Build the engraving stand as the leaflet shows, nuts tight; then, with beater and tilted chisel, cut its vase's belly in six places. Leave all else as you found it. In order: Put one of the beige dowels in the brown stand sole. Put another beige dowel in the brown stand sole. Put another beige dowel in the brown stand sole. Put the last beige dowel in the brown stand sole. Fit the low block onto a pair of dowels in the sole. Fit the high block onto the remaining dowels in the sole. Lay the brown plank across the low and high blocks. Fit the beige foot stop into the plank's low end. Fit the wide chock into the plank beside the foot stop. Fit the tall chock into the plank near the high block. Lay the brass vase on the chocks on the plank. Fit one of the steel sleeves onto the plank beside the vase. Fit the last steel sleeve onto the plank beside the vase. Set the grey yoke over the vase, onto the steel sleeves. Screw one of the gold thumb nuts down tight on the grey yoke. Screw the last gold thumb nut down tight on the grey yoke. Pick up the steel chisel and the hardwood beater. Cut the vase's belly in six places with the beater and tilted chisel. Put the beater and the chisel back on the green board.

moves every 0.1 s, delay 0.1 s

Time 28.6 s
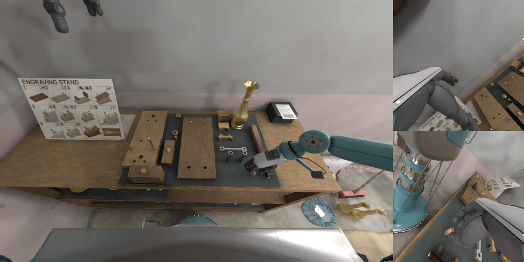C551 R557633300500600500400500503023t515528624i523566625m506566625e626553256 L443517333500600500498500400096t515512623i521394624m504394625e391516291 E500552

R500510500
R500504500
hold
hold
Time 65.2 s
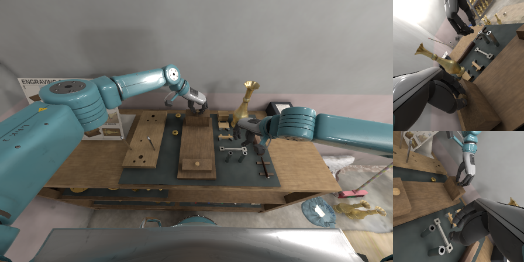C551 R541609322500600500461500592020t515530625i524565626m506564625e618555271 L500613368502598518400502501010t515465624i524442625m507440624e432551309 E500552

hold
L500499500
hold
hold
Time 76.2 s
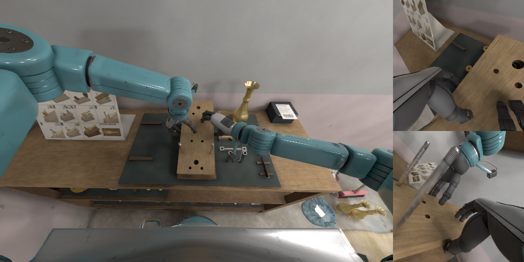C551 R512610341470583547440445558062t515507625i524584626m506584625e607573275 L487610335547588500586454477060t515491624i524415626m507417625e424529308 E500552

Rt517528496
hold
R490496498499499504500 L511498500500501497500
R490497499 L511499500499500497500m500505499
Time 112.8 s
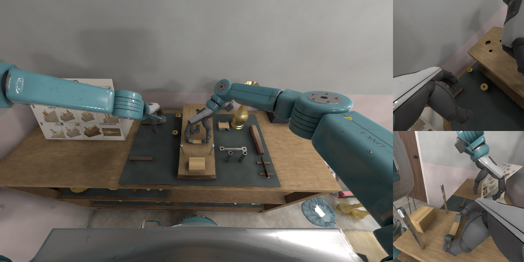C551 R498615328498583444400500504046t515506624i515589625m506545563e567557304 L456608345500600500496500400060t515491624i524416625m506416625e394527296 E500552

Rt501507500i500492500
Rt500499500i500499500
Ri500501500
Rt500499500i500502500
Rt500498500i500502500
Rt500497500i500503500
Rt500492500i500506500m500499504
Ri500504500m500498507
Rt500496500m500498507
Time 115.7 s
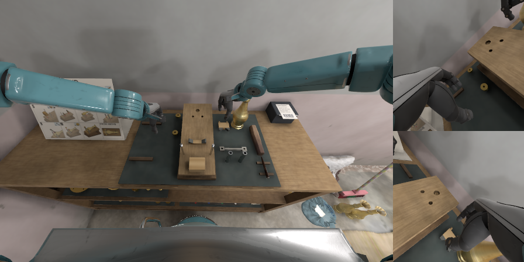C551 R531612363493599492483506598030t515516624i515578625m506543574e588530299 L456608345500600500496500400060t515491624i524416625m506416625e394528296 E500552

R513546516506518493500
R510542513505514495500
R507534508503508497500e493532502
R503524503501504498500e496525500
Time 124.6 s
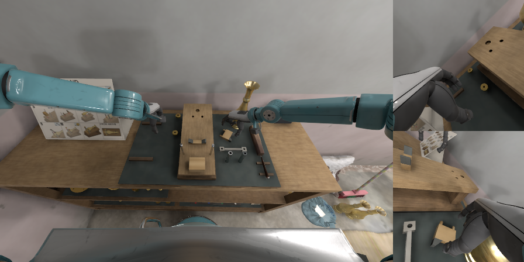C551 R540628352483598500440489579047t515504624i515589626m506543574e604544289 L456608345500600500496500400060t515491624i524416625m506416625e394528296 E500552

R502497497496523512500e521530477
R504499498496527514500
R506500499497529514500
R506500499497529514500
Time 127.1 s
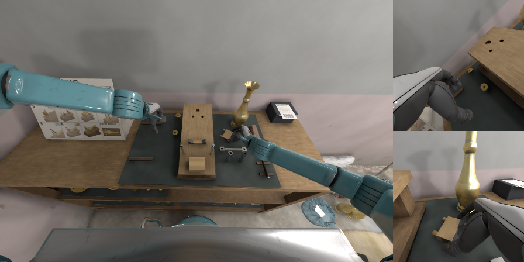C551 R542640351445576535554500584046t516505624i516589626m506543574e606586264 L456608345500600500496500400060t515491624i524416625m506416625e393528296 E500552

Rt499505500i500497500
hold
Rt499505500
Rt499505500i499496500
Rt499505500
Rt499505500
Rt499505500
Ri500496500
hold
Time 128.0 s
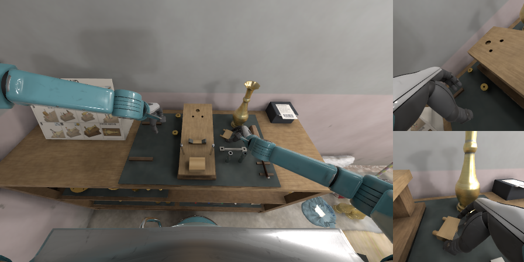C551 R542640351445576535554500584042t517509624i516588626m506543574e606586264 L456608345500600500496500400060t515491624i524416625m506416625e393528296 E500552

Rt499504500i500501500
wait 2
Rt498504500
hold
Rt498500500
Rt499505500i500495500
Rt499510499i500490500m500500497
Rt499514499i500486500
Rt499513499m500500497
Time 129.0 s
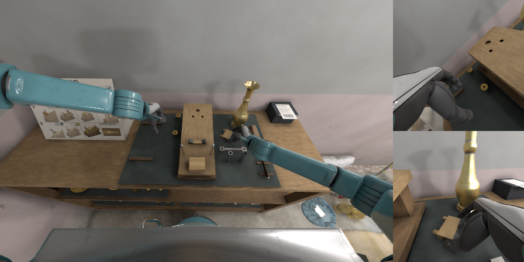C551 R542640351445576535554500584035t517514624i516585626m506543572e606586264 L456608345500600500496500400060t515491624i524416625m506416625e393528296 E500552

Rt499512499i500486499m500500497
Rm500500497
Rm500500497
R500501499t500512498m500500497
R499492498499499499500
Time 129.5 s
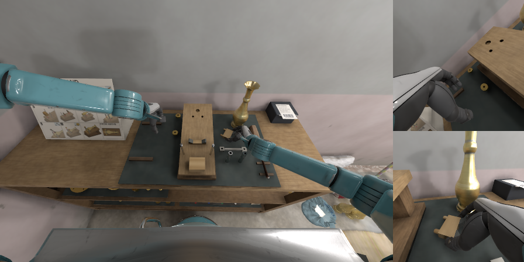C551 R542640351445576535554500584033t516516624i516584626m506543568e606586264 L456608345500600500496500400060t515491624i524416625m506416625e393528296 E500552

R498480497499498498500m500500497
R495466494500494494500e511480507
R491457489500489490500e513474510
R488452485500485486500i501486499m500501498e512472512
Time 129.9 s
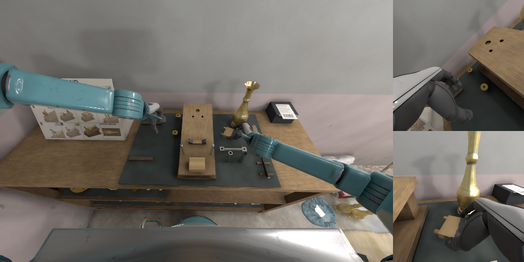C551 R541630349448579532549497587033t516516624i515584626m506543564e610579266 L456608345500600500496500400060t515491624i524416625m506416625e393528296 E500552

R486451482500483484500e510472514
R485450480499482483500
R484452480499481483500
R483456482499479482500
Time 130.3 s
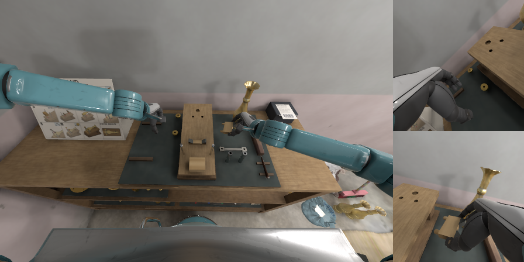C551 R535610341462590520525489596033t516515624i515583626m506544563e612568272 L456608345500600500496500400060t515491624i524416625m506416625e393528296 E500552

R481463486499478480500
R479475491500477478500
R479486496500476478500e480481528
R479494500501476478500e477483527
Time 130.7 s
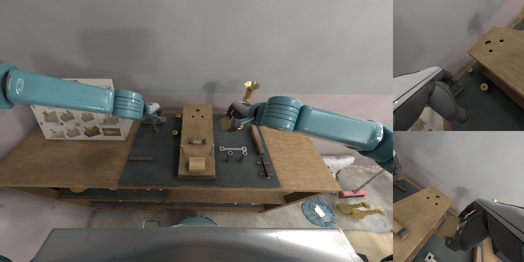C551 R528597335486598511489488599033t516515624i515583626m506544563e607559284 L456608345500600500496500400060t515491624i524416625m506416625e394528296 E500552

R480497501502477479500
R479499500505477480500
R479500500509476482500
R480501500514476484500
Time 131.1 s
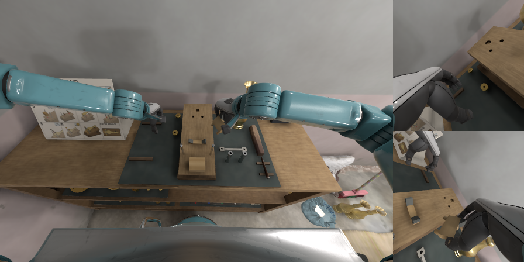C551 R520596336512598515453492588033t516515624i515583626m506544563e597555293 L456608345500600500497500400060t515491624i524416625m506416625e394528296 E500552

R481501499516476487500
R482501500518477489500
R483502504519477489500e496498503
R483502509519477489500
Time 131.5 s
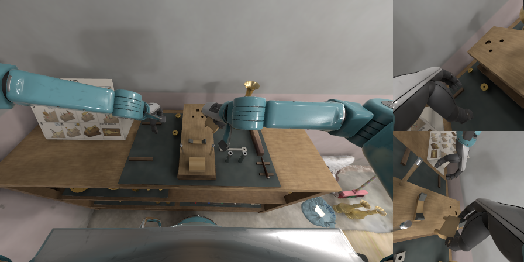C551 R513596337521587544424486564033t516515624i515583626m506544563e594555295 L456608345500600500496500400060t515491624i524416625m506416625e393528296 E500552

R484502514519477490500
R484502519519477490500
R485503524519477490500
R486503526518478490500
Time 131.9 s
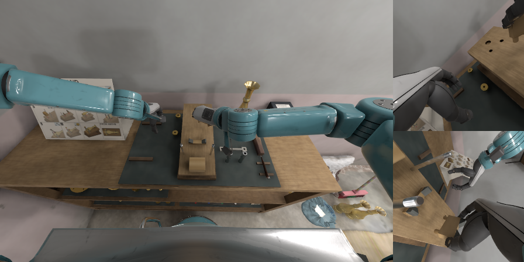C551 R506596345514568572405488530033t516515624i515583626m506544563e593554295 L456608345500600500496500400060t515491624i524416625m506416625e393528296 E500552

R488505524516480491500
R492510519511486494500
R496515512506492497500
R498511505
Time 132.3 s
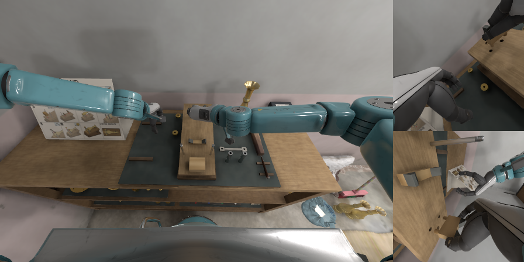C551 R501599355502551586400496504033t516515624i515583626m506544563e592556296 L456608345500600500496500400060t515491624i524416625m506416625e393528296 E500552

Rt499513499m500501500
R500500500500500500500
hold
hold
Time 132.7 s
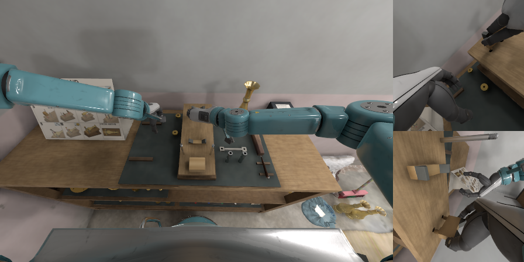C551 R501601356500550587400497502034t515515625i515583626m506545563e592556296 L456608345500600500496500400060t515491624i524416625m506416625e393528296 E500552

R499500501499500500500
R498500502498500499500
R498501501498500499500
R499502500
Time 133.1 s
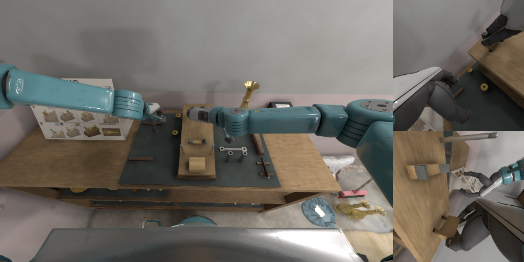C551 R500601356501551586400497502034t515515625i515583626m506545563e591555297 L456608345500600500496500400060t515491624i524416625m506416625e393528296 E500552

R500504501e499498501
R500506501
R500508502
R500510501t502513498
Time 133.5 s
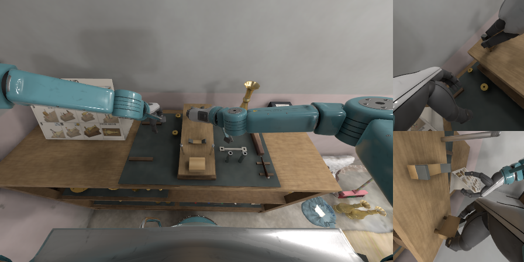C551 R500603357501552586400497503034t514516625i515583626m506545563e590556297 L456608345500600500496500400060t515491624i524416625m506416625e393528296 E500552

R500507501
hold
hold
hold
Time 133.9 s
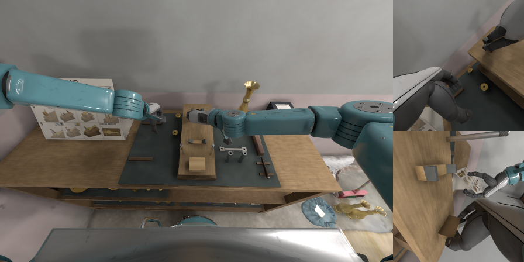C551 R500605357501552586400497503034t516516625i515583626m506545563e590557297 L456608345500600500496500400060t515491624i524416625m506416625e393528296 E500552

hold
Rt500506499i500493500
Rt500499500i500499500
Ri500501500
Rt500499500i500502500
Rt500498500i500502500
Rt500497500i500503500
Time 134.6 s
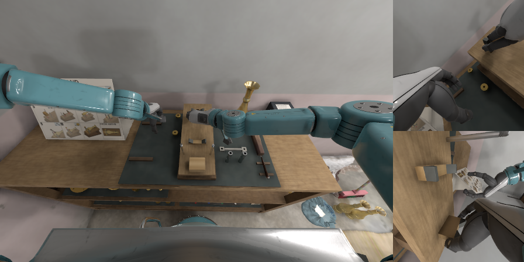C551 R500605357501552586400497503037t515513624i515585626m506545563e590557297 L456608345500600500496500400060t515491624i524416625m506416625e393528296 E500552

Rt500491500i500506500m500499504
Ri501504500m500498507
Ri501501500m500498507
Rm500500506
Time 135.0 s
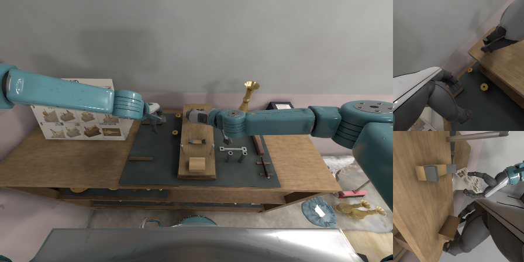C551 R500605357501552586400497503047t515505625i515590626m506543569e590557297 L456608345500600500496500400060t515491624i524416625m506416625e393528296 E500552

Ri500499500m500500505
hold
Rm500500502
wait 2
R500492500 L500493500
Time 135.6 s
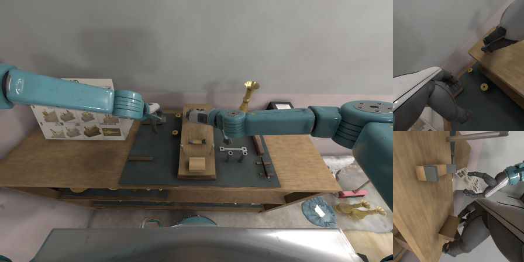C551 R500605357501552586400497503047t515504624i515589626m506543574e590557297 L456608345500600500496500400060t515491624i524416625m506416625e393528296 E500552

R500484499 L500484500
R501477498 L500478500
R501476497 L501476500e499484495
R500479498 L500479500
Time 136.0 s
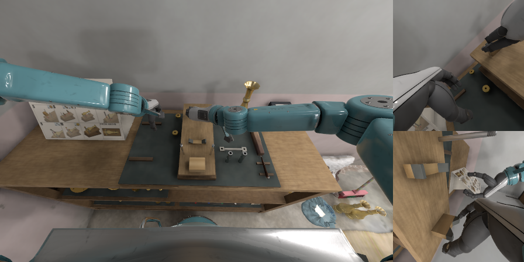C551 R500598356501552586400497503047t515504624i515589626m506543574e591551297 L456601345500600500497500400060t515491624i524416625m506416625e392523294 E500552

R499485498 L500485500
R499492499 L500493500
L500498500500499500500
hold
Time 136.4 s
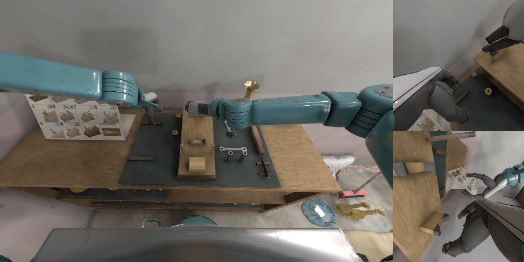C551 R500592356501552586400497503047t515504624i515589626m506543574e591548298 L456596345500600500497500400060t515491624i524416625m506416625e392521293 E500552

hold
hold
Rt500498500i501503500m500500504
Rt500493500i503508500m499505522
Rt500488500i506510500m498528544
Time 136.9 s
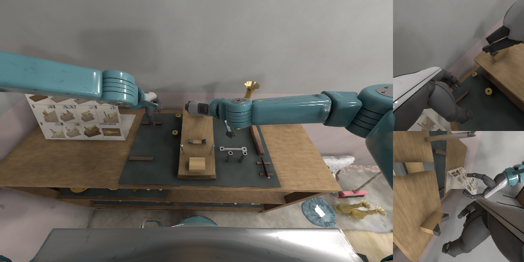C551 R500592356501552586400497503048t515504625i515590626m506543575e591548298 L456596345500600500497500400060t515491624i524416625m506416625e392521293 E500552

Rt500486499i506510500m499552544
Ri505509499m499555527
Rm503538508
Rm502517500
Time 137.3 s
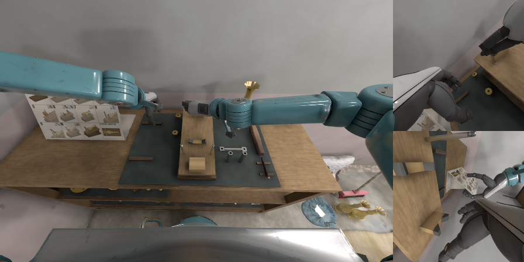C551 R500592356501552586400497503096t515489623i523605625m504596626e591548298 L456596345500600500497500400060t515491624i524416625m506416625e392521294 E500552

hold
hold
hold
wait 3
R511500501500501500500
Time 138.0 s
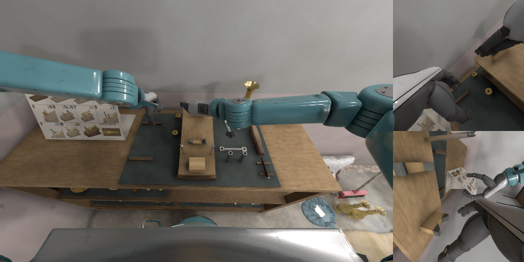C551 R500592356501552586400497503096t516488623i523604625m506606625e591548298 L456596345500600500497500400060t515491624i524416625m506416625e392521294 E500552

R524500501500503500500
R538500501500506499500
R547500502500507499500e530496480
R552501503501508499500e533495476
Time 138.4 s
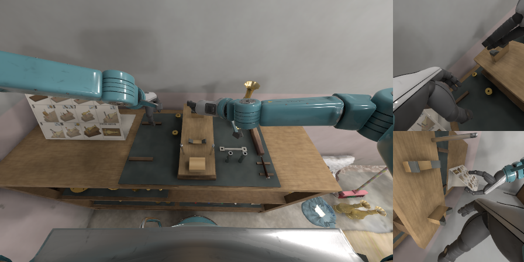C551 R512592356506552585400498508096t516488623i523604625m506606625e601548291 L456596345500600500497500400060t515491624i524416625m506416625e392521293 E500552

R553502502501508499500e531497474
R552510502500508499500e529501473
R549519502500508499500
R543531502501507499500
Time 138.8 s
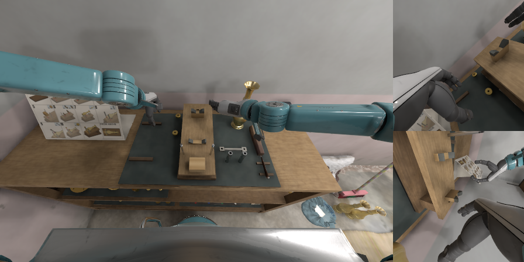C551 R534595356516551584402499520096t516488623i523604625m506606625e613548280 L456596345500600500497500400060t515491624i524416625m506416625e392521294 E500552

R535539503501506499500
R528542505500505499500
R522539508500503500500
R515529511500502500500
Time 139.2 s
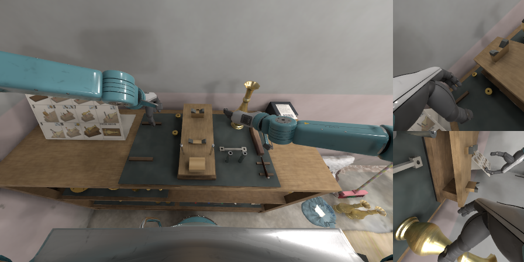C551 R548609357523550583404500527096t516488623i523604625m506606625e615556275 L456596345500600500497500400060t515491624i524416625m506416625e392521294 E500552

R509518513
R504508509
hold
R500500500
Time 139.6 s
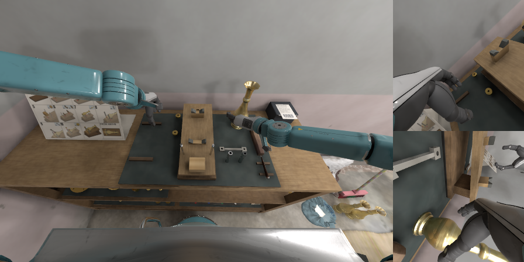C551 R553618362525550583404500529096t516488623i523604625m506606625e614561274 L456596345500600500497500400060t515491624i524416625m506416625e392521293 E500552

hold
hold
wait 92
R502504508
R504509515
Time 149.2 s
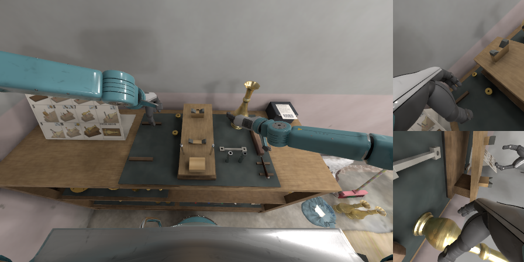C551 R553618362525550583404500529096t516488623i523604625m506606625e614561274 L456596345500600500497500400060t515491624i524416625m506416625e392521294 E500552

R505512518e491505508
R505511518
R504510517
R504510514
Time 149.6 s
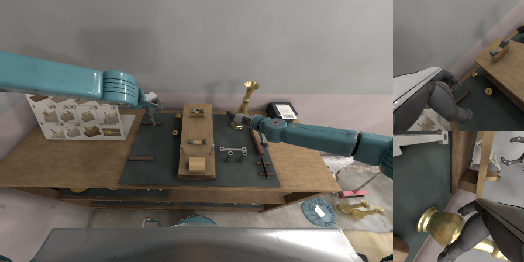C551 R555624371525550583404500529096t516488623i523604625m506606625e610564278 L456596345500600500497500400060t515491624i524416625m506416625e392521294 E500552

R502506509
hold
R500499500
hold
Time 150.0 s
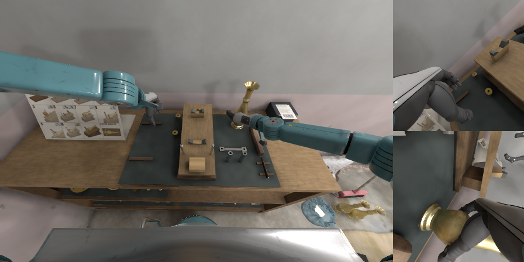C551 R556625373525550583404500529096t516488623i523604625m506606625e609566279 L456596345500600500497500400060t515491624i524416625m506416625e392521294 E500552

hold
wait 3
Rt500510501i501495500m500495500
Ri501495500
Ri500497500m500495500
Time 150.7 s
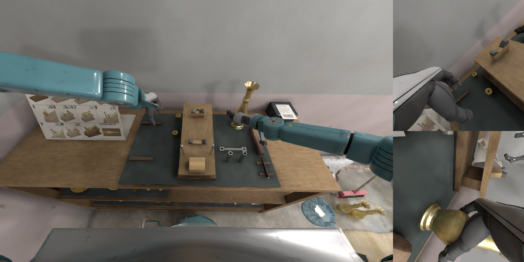C551 R556625373525550583404500529089t516496624i524597627m506602625e609565279 L456596345500600500497500400060t515491624i524416625m506416625e392521294 E500552

Rt499506500i500502499m500495500
Rt499506500i500508498m500495500
Rt500504500m500495500
Rt500501500m500495500
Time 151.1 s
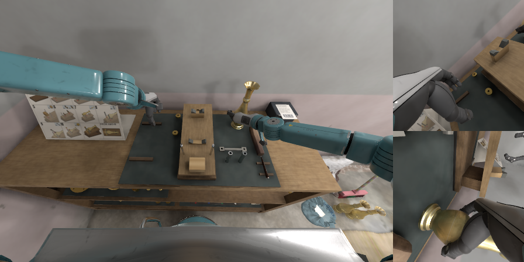C551 R556625373525550583404500529083t515501624i524601626m506597625e609565279 L456596345500600500497500400060t515491624i524416625m506416625e392521294 E500552

Rm500495500
Rm500495500
Rm500495500
Rm500495500
